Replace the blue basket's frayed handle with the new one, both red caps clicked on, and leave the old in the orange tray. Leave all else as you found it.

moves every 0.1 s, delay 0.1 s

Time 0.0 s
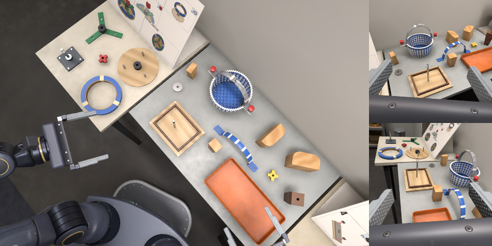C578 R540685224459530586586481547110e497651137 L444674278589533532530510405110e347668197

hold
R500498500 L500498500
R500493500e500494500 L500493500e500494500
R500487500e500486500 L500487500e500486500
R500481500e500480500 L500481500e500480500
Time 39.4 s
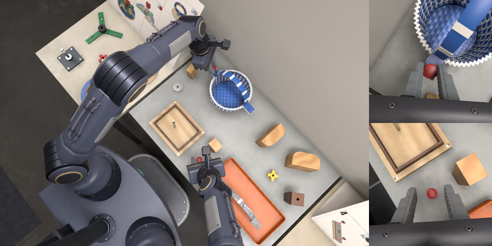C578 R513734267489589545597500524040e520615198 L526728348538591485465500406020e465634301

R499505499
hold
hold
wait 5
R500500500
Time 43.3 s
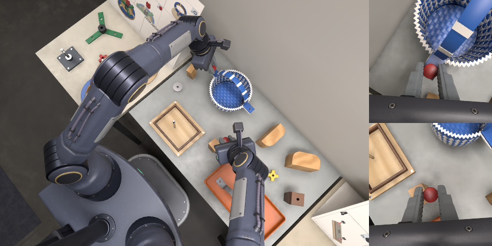C578 R536718284488588545597501524020e521616198 L526728348538591485465500406020e465634301

R535498530
R533500530
R530502529
R528502527
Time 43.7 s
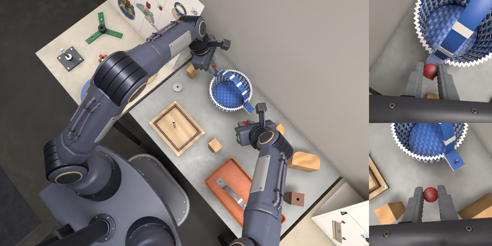C578 R551718297488589545597501524020e527623209 L526728348538591485465500406020e465634301

R521503521
R515504514e511514512
R508503507e507509506
R503502502e503505503
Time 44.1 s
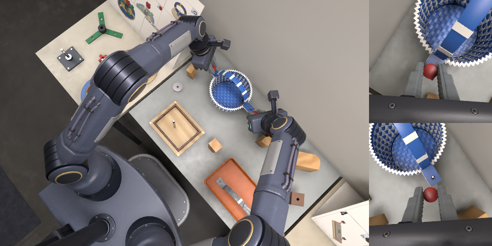C578 R560720305488588545597501524020e532630218 L526728348538591485465500406020e465634301

Re501502502
hold
R499500500500501500500
hold
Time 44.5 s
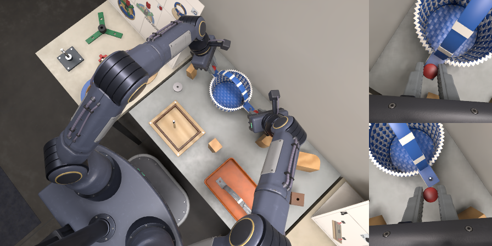C578 R560720305489588546597500524020e533631218 L526728348538591485465500406020e465634301

hold
R498500503
R498501507
R497504513
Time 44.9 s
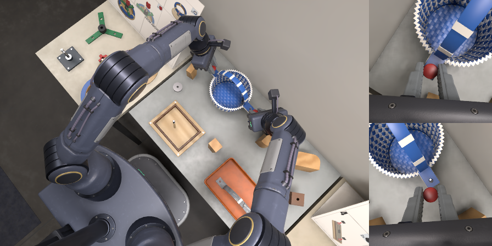C578 R560721307489588545597500523020e533631219 L526728348538591485465500406020e465634301

R496505515
R496507512
R498507507
R499508503
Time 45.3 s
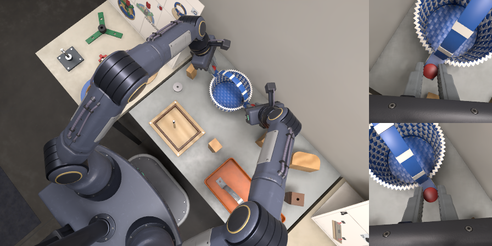C578 R559723312489588545597500523020e533634224 L526728348538591485465500406020e465634301

R499507500
R499508499
R499508499
R499507499 L500501499
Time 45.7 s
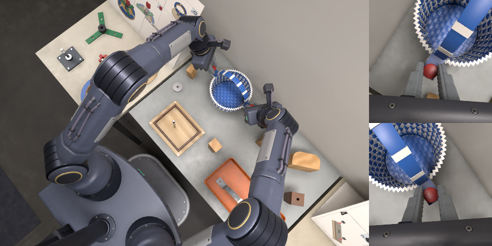C578 R558727313489588545597500523020e533635225 L526728348538591485465500406020e465634301

R499506499
R499507499
R499506500
R499503500
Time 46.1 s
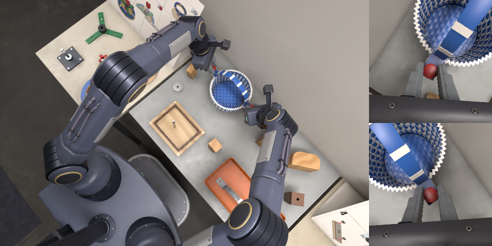C578 R559728312489588546597500523020e534636225 L526728348538591486465500406020e465634301

R499500500
R499499500 L500500499
R499498500
R498497499
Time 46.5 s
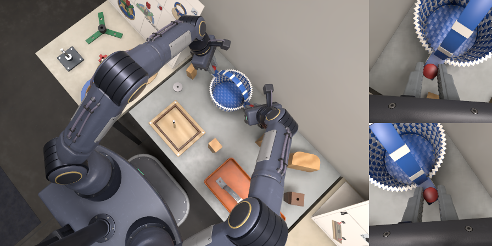C578 R559727313489588546597500523020e534636225 L526728349538591485465500406020e465634301

hold
hold
R499499500
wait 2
R499500500
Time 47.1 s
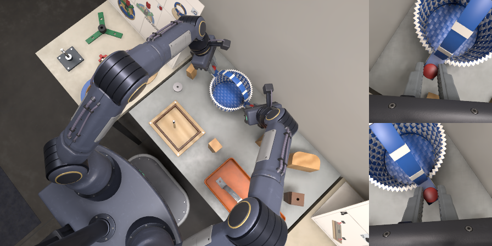C578 R559727313489589545597500523020e533636225 L526728349538591485465500406020e465634301

hold
R499501500500500500510 L499499499500500500510
R499501500500500500503 L499499499500500500503
R498500500500500500514 L500499499500500500514
R499496499 L500496499
R500491498500500500506 L499491499500500500516
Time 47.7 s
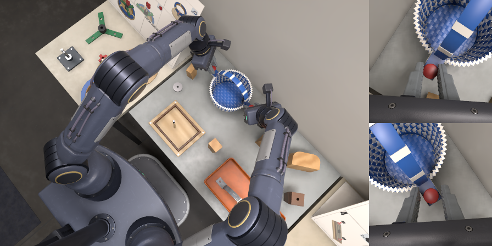C578 R558728313489589545597500523030e533636226 L526728348538591485465499406020e465634301

R499482497 L497481499
R497473495 L495472497
R493463490 L489463495
R490460483500500500507 L482460492500500500507
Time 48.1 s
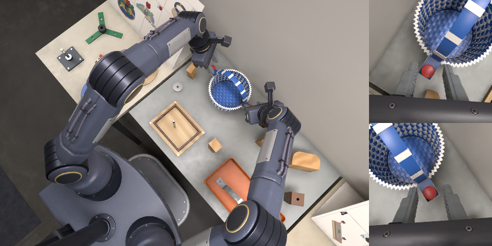C578 R558720312489588545597500523036e531632223 L525721348538591486465500406036e462631299

R484460477 L476459488
R480464473500500500512e486477468 L471463483500500500513
R476468470 L467468480
R475474470500500500505 L467475479500500500504
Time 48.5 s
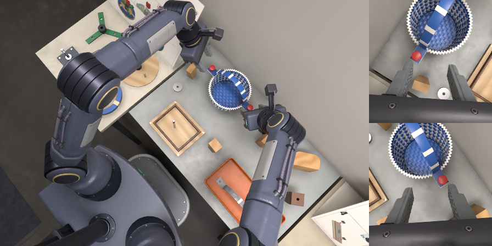C578 R552704303489588546597500523056e525621211 L516704343538591486465500406056e451619292

R479481476 L473482482
R486489484 L482488488
R494495493 L492495495
hold
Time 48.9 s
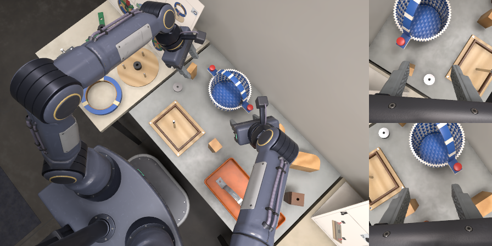C578 R543695293490588546597500523061e518615200 L505695336539591486466500406060e438612286

hold
hold
hold
hold
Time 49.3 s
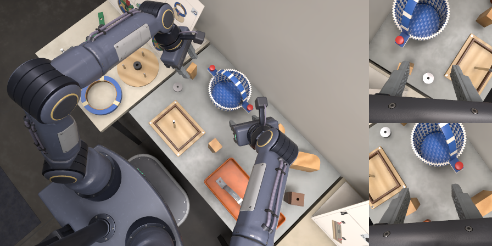C578 R543695292489588546597500523061e518614199 L504695336538591486465500406060e437612286

hold
hold
hold
hold
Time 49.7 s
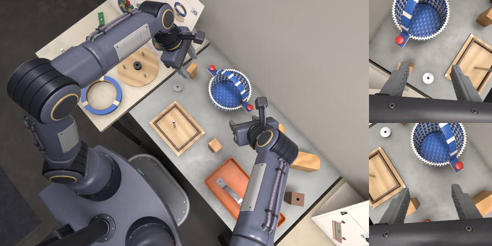C578 R543695292489588546597500523061e518614199 L504695336538591486465500406060e437612286

hold
